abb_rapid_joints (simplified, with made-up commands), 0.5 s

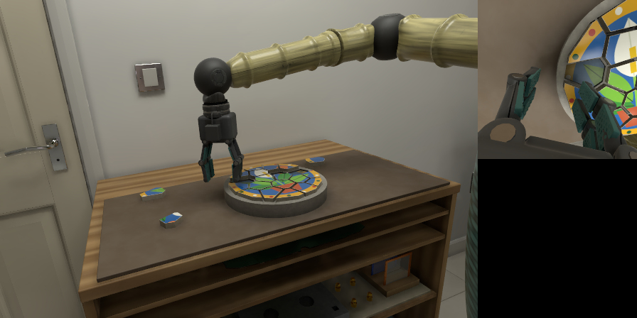R joints 99 22 80 100 98 82 -54, 702 74 81, -1 0 -100, -75 -66 1, 61. Torso joints 633. Base. Camera 74 440 343, 79 -53 -30, -57 -82 -7
MoveAbsJ [99.2,21.8,79.9,100.0,97.9,82.2,-54.3], v10, fine, tool0;
g_MoveTo 61.3;
Set_torso [633.4];
Set_base [0.0,0.0,0.0];

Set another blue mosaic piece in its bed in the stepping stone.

MoveAbsJ [97.3,7.7,78.9,76.1,99.6,82.3,-45.2], v300, fine, tool0;
Set_base [-0.1,0.0,0.0];
